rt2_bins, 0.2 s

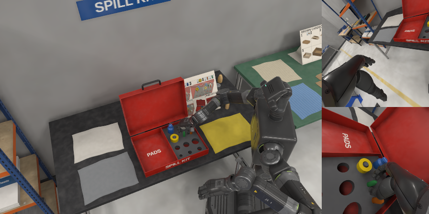R 473 -147 72, -1 -2 -100, 97 -25 -1, 31, tips 15 24 125, 23 69 126, 7 70 126, -10 40 66, -22 39 60. L 268 397 337, 0 0 -100, -100 0 0, 96, tips 15 12 123, 21 -106 124, 4 -106 125, -13 -107 122, -28 -104 102. Base. Camera 341 983 1484, 17 -68 -71, -98 -19 -5

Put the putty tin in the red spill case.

0 128 128 139 128 128 128 174 128 128 128 128 128 128 128 128 128 128 128 128 128 128 128 128 128 128 128 128 128 0 128 128 128 128 128 128 128 128 128 128 128 128 128 128 128 128 128 128
